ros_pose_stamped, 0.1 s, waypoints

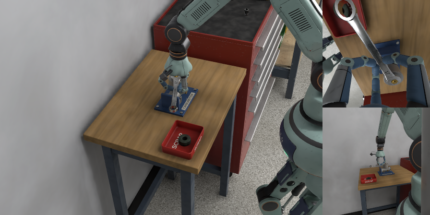R 440 -177 116, 3 0 -100, 36 -93 1, 11, tips 0 -9 133, 21 12 133, -7 3 133. Base. Camera 538 982 1054, -2 -75 -66, -100 7 -5
pose: {position: {x: 0.4397, y: -0.1772, z: 0.1156}, orientation: {x: 0.983, y: 0.182, z: 0.013, w: 0.001}}
gripper: {position: 0.0109}
thumb: {thumb_x: 0.0000, thumb_y: -0.0086, thumb_z: 0.1329}
index: {index_x: 0.0210, index_y: 0.0118, index_z: 0.1326}
middle: {middle_x: -0.0071, middle_y: 0.0028, middle_z: 0.1328}
base: {forward: 0.0000, left: 0.0000, turn_left: 0.000}

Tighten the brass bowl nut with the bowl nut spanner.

pose: {position: {x: 0.4522, y: -0.1788, z: 0.1159}, orientation: {x: 0.994, y: 0.110, z: 0.015, w: 0.004}}
gripper: {position: 0.0000}
thumb: {thumb_x: 0.0000, thumb_y: -0.0050, thumb_z: 0.1305}
index: {index_x: 0.0154, index_y: 0.0092, index_z: 0.1298}
middle: {middle_x: -0.0021, middle_y: 0.0008, middle_z: 0.1294}
base: {forward: 0.0005, left: -0.0003, turn_left: 0.000}
